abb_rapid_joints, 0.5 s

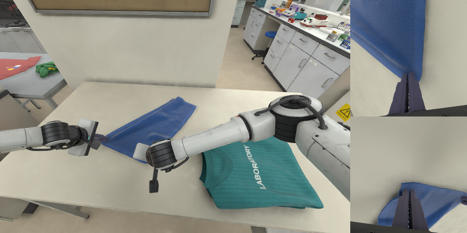R joints 79 6 -110 102 -139 60 -57, 428 114 842, 42 33 -85, 7 92 39, 3. L joints 87 66 -118 110 -137 44 -33, 519 332 842, 53 -1 -85, -83 20 -52, 3. Torso joints 401. Base. Head 0 46. Camera 150 0 1371, 70 0 -72, 0 -100 0
T_ROB_R: MoveAbsJ [78.6,5.7,-109.9,101.6,-138.8,60.4,-56.6], vmax, fine, tool0;
T_ROB_R: g_MoveTo 2.8;
T_ROB_L: MoveAbsJ [86.8,65.6,-118.2,110.1,-137.2,43.9,-32.5], vmax, fine, tool0;
T_ROB_L: g_MoveTo 2.7;
Set_torso [401.0];
Set_base [0.0,0.0,0.0];
Set_head [0.0,45.9];

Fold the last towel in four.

T_ROB_R: MoveAbsJ [71.7,-0.3,-105.4,100.8,-141.2,64.4,-43.2], vmax, fine, tool0;
T_ROB_R: g_MoveTo 6.5;
T_ROB_L: MoveAbsJ [88.9,72.7,-120.9,111.6,-135.5,41.7,-42.4], vmax, fine, tool0;
T_ROB_L: g_MoveTo 6.4;
Set_torso [401.9];
